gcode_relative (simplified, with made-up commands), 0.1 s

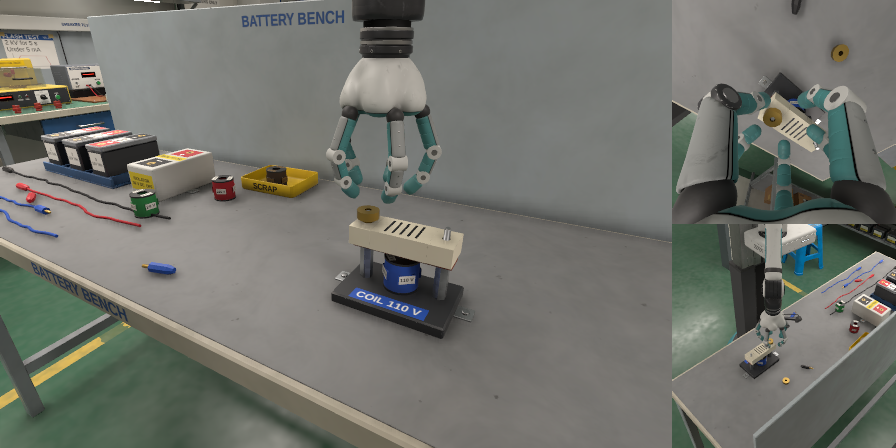R 513 -368 968, -1 0 -100, -16 -99 0, 61, tips 0 -39 146, 37 -12 146, 23 31 146, -22 31 146, -37 -12 147. Base. Camera 95 -588 1128, 74 52 -42, 57 -82 -1

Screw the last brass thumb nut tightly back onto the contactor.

G91 G1 X10.6 Y-2.3 Z-1.9 A0.1 B-0.3 C11.2 S62.0
M100 (thumb) 0.0 -1.3 0.2
